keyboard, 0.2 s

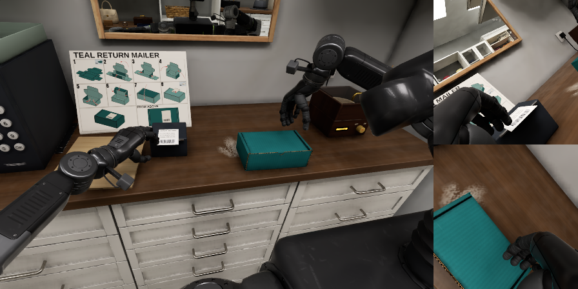R 266 337 609, 16 93 -32, -38 36 85, 72, tips 15 3 124, 21 91 126, 4 90 126, -12 91 122, -27 92 108. L -171 403 529, 29 72 63, -31 69 -66, 36, tips 15 -21 125, 21 -73 126, 4 -73 125, -13 -73 122, -27 -75 109. Base. Camera 485, 3 58 82, 100 -6 0

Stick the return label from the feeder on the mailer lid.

L> d5 f1 w11 x3 thumb 0 -1 0 index 0 2 0 middle 0 2 0 ring 0 2 0
